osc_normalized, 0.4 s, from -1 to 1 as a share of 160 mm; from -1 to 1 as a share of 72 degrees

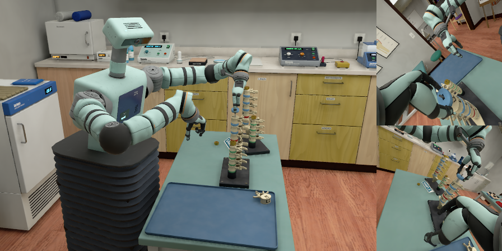R 424 -32 205, -23 13 -96, 50 87 0, 31, tips 13 9 105, 12 69 105, 5 37 62. L 531 147 271, -2 -1 -100, -25 97 0, 26, tips 12 -12 105, 13 -64 105, 6 -38 52. Base. Camera 890 -1167 724, -37 86 -36, 92 39 -1

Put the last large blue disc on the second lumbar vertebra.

[0.000, 0.000, 0.000, 0.000, 0.000, 0.000, 0.23, 0.000, 0.000, 0.000, 0.000, 0.000, 0.000, 0.000, 0.000, 0.000, 0.005, 0.002, -0.034, -0.007, 0.031, 0.000, 0.73, 0.000, 0.000, 0.000, 0.000, 0.000, 0.000, 0.000, 0.000, 0.000, 0.000, 0.000, 0.000]
